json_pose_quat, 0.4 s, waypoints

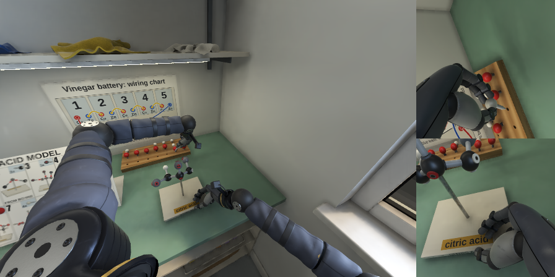R 367 288 36, -55 50 -67, 75 64 -14, 22, tips 15 29 125, 23 65 126, 6 65 125, -10 40 66, -22 39 59. L 532 540 134, -28 63 -73, -94 -3 34, 13, tips 16 -31 124, 23 -60 125, 6 -58 125, -10 -43 56, -22 -42 51. Base. Head 36 34. Camera 119 50 592, 68 49 -55, 58 -81 0
{"right": {"position": [0.367, 0.288, 0.036], "rotation": [0.392, -0.408, -0.818, -0.109], "gripper": 0.022, "thumb": [0.015, 0.029, 0.125], "index": [0.023, 0.065, 0.126], "middle": [0.006, 0.065, 0.125], "ring": [-0.010, 0.040, 0.066], "little": [-0.022, 0.039, 0.059]}, "left": {"position": [0.532, 0.540, 0.134], "rotation": [0.114, -0.627, 0.686, 0.352], "gripper": 0.013, "thumb": [0.016, -0.031, 0.124], "index": [0.023, -0.060, 0.125], "middle": [0.006, -0.058, 0.125], "ring": [-0.010, -0.043, 0.056], "little": [-0.022, -0.042, 0.051]}, "base": [0.000, 0.000, 0.000], "head": [0.624, 0.589]}

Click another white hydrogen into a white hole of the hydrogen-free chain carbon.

{"right": {"position": [0.368, 0.283, 0.014], "rotation": [0.386, -0.416, -0.819, -0.084], "gripper": 0.030, "thumb": [0.015, 0.028, 0.125], "index": [0.024, 0.065, 0.126], "middle": [0.002, 0.082, 0.131]}, "left": {"position": [0.522, 0.434, 0.134], "rotation": [0.047, -0.420, 0.821, 0.384], "gripper": 0.000, "thumb": [0.015, -0.040, 0.121], "index": [0.023, -0.057, 0.125], "middle": [0.006, -0.054, 0.124], "ring": [-0.010, -0.042, 0.057]}, "head": [0.623, 0.590]}
